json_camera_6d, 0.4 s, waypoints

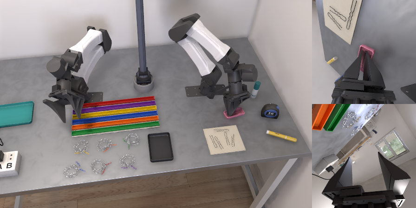R -338 55 1173, 11 93 -36, 88 -26 -40, 75. L 329 41 1317, 19 92 34, -28 -28 92, 10. Camera 1852, 0 -64 -76
{"right": {"position": [-0.338, 0.055, 1.173], "rotation": [0.470, 0.269, 0.841, 0.875, -0.264, -0.405], "gripper": 0.075}, "left": {"position": [0.329, 0.041, 1.317], "rotation": [-0.940, 0.268, -0.210, -0.285, -0.282, 0.916], "gripper": 0.010}}

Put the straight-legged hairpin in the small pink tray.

{"right": {"position": [-0.338, 0.055, 1.173], "rotation": [0.470, 0.269, 0.841, 0.875, -0.265, -0.405], "gripper": 0.075}, "left": {"position": [0.330, 0.023, 1.295], "rotation": [-0.939, 0.274, -0.208, -0.286, -0.285, 0.915], "gripper": 0.046}}
